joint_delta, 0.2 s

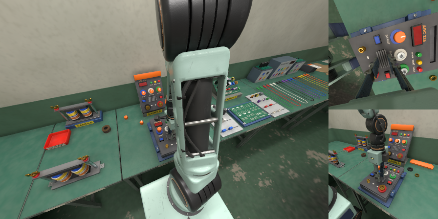R joints -9 14 -24 142 12 27 66, 312 -71 82, -1 0 -100, 100 -3 -1, 31. Torso joints 323. Base. Camera -5 105 681, 64 -26 -72, -37 -93 0

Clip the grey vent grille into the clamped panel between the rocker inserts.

R500499499498498503501486 B500500500
